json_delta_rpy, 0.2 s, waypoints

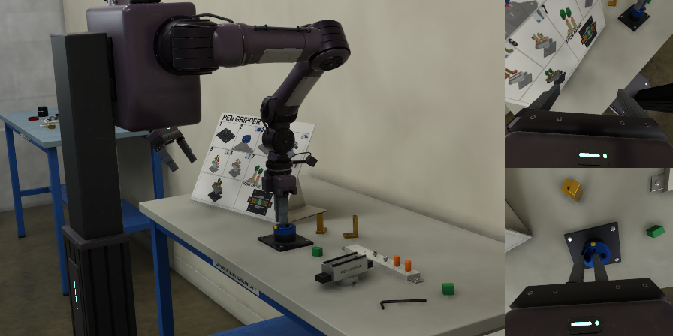R 376 -9 62, 0 0 -100, -15 -99 0, 17. L 277 393 156, 37 -45 -82, -77 -64 0, 110. Base. Camera -551 -1636 621, 45 86 -22, 88 -47 -5

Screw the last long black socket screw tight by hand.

{"right": {"position": {"x": 0.2, "y": -0.9, "z": -0.6}, "rotation": {"roll": 0.4, "pitch": -0.2, "yaw": 26.0}}, "left": {"position": {"x": 0.0, "y": 0.0, "z": -0.2}}, "base": {"forward": -0.1, "left": -0.1, "turn_left": 0.0}}
